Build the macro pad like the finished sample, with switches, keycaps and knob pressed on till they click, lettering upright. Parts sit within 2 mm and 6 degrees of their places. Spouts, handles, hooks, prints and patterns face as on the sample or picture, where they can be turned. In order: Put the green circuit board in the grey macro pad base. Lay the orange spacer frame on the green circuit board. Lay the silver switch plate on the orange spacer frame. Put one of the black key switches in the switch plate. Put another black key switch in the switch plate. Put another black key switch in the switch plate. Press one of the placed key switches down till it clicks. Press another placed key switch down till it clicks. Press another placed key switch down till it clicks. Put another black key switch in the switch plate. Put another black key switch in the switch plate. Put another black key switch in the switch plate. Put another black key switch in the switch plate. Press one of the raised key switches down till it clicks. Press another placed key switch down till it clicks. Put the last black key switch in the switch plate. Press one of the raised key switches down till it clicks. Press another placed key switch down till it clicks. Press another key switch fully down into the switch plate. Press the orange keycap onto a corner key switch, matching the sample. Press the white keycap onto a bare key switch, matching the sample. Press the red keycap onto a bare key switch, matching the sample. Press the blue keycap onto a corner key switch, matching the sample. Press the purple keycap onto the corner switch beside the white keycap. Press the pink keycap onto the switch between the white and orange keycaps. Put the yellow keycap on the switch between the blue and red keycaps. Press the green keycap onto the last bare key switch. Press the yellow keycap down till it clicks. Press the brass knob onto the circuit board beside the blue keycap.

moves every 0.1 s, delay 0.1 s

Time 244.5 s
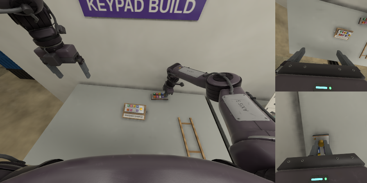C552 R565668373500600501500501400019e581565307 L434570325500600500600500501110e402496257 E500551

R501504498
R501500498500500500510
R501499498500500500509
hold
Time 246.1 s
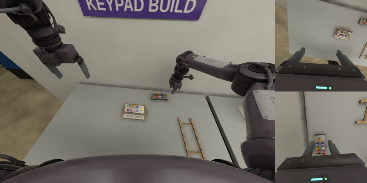C552 R572645368500600501501501400056e595552302 L434570324500600500600500501110e402496255 E500551

R523499489
R515500492
R507500495
hold
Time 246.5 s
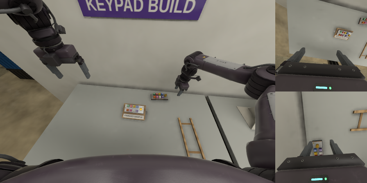C552 R581645364500600501501501400061e602550297 L433570324500600500600500501110e401496255 E500551

hold
hold
hold
hold
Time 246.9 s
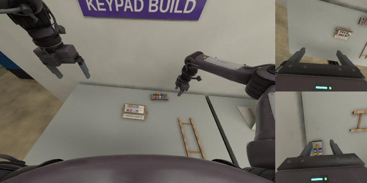C552 R581645364500600501501501400061e603550296 L434570324500600500600500501110e401496255 E500551

hold
hold
hold
hold
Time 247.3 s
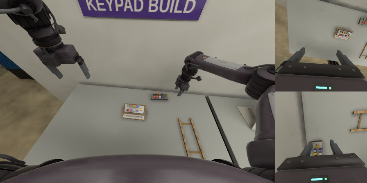C552 R581645364500600501501501400061e603550297 L433570324500600500600500501110e401496255 E500551

hold
hold
hold
hold
